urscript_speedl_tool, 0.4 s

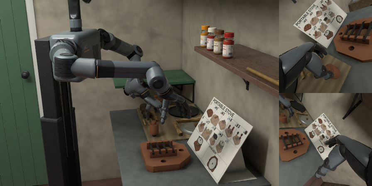R 129 530 1297, 0 100 0, 79 0 61, 96, tips 17 -13 122, 29 106 123, 6 107 125, -18 107 121. L 70 715 1740, 1 100 0, -94 1 35, 65, tips 17 -5 124, 27 -87 125, 6 -87 125, -13 -41 66. Base. Camera 845, -1 31 95, 100 3 0

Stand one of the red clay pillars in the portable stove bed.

speedl(in_tool([0.000, 0.000, 0.000, 0.00, 0.00, 0.00]), a=5) # right
rq_move(0) # right
set_thumb([0.000, 0.000, 0.000]) # right
set_index([0.000, 0.000, 0.000]) # right
set_middle([0.000, 0.000, 0.000]) # right
set_ring([0.000, 0.000, 0.000]) # right
speedl(in_tool([-0.030, 0.024, 0.036, 0.01, 0.00, 0.05]), a=5) # left
rq_move(82) # left
set_thumb([0.000, 0.000, 0.000]) # left
set_index([0.000, 0.000, 0.000]) # left
set_middle([0.000, 0.000, 0.000]) # left
set_ring([0.000, 0.000, 0.000]) # left
set_base([0.000, 0.000, 0.000])
